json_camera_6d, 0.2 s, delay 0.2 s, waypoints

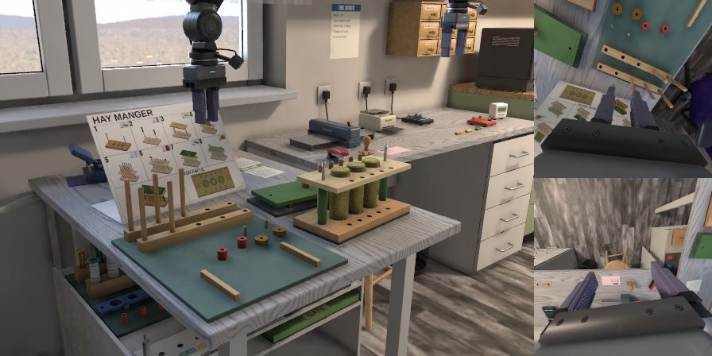R 604 -408 1619, 0 95 30, -71 22 -68, 94. L -143 -144 1180, 1 95 30, -62 24 -74, 30. Base. Camera 1253, 0 -95 -30
{"right": {"position": [0.604, -0.408, 1.619], "rotation": [0.709, 0.212, -0.672, -0.705, 0.216, -0.675], "gripper": 0.094}, "left": {"position": [-0.143, -0.144, 1.180], "rotation": [0.781, 0.184, -0.597, -0.624, 0.241, -0.743], "gripper": 0.030}, "base": [0.000, 0.000, 0.000]}

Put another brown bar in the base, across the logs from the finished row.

{"right": {"position": [0.604, -0.408, 1.619], "rotation": [0.709, 0.213, -0.672, -0.705, 0.216, -0.675], "gripper": 0.094}, "left": {"position": [-0.204, -0.157, 1.169], "rotation": [0.810, 0.173, -0.560, -0.586, 0.245, -0.772], "gripper": 0.030}, "base": [0.000, 0.000, 0.000]}
